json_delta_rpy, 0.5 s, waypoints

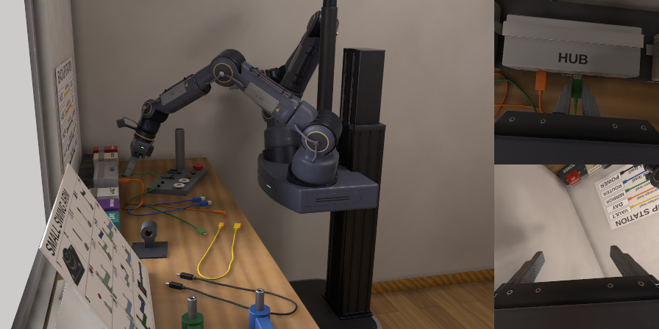R 210 -377 319, 98 -16 -14, 20 92 34, 110. L 627 -83 64, 44 0 -90, -1 -100 0, 16. Base. Camera 646 1603 548, -24 -93 -27, -97 24 1

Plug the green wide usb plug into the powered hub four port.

{"right": {"position": {"x": -0.2, "y": -0.1, "z": 0.0}, "rotation": {"roll": 0.0, "pitch": -0.1, "yaw": 0.0}}, "left": {"position": {"x": 4.7, "y": -1.3, "z": -0.3}, "grip": 0.08}}
